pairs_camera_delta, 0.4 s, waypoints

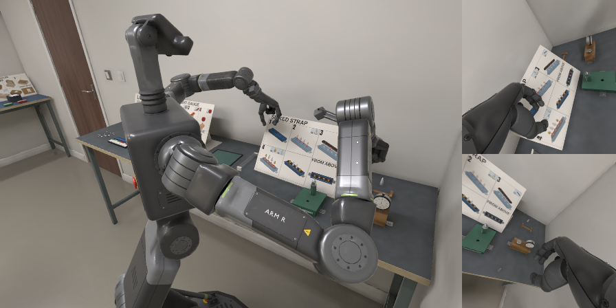R 363 42 738, 7 89 46, 77 -34 54, 24, tips 15 28 124, 24 66 126, 7 67 125, -10 40 66, -22 39 60. L 169 -138 1139, 7 89 46, -99 12 -8, 28, tips 15 -25 124, 24 -68 126, 6 -68 125, -10 -40 66, -21 -39 60. Base. Camera 699, -7 -89 -45

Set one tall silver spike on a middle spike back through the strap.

R: position x=+1 y=+1 z=-1 rotation rx=+0.1 ry=+0.0 rz=+0.0 grip=-1 thumb thumb_x=+0 thumb_y=+0 thumb_z=+0 index index_x=+0 index_y=+0 index_z=+0 middle middle_x=+0 middle_y=+0 middle_z=+0 ring ring_x=+0 ring_y=+0 ring_z=+0 little little_x=+0 little_y=+0 little_z=-1 | L: position x=+66 y=+102 z=-94 rotation rx=+0.6 ry=+11.7 rz=+6.1 grip=+1 thumb thumb_x=+0 thumb_y=+1 thumb_z=+0 index index_x=+0 index_y=+0 index_z=+0 middle middle_x=+0 middle_y=+0 middle_z=+0 ring ring_x=+0 ring_y=+0 ring_z=+0 little little_x=+0 little_y=+0 little_z=+0 | base forward=+0 left=+0 turn_left=+0.0
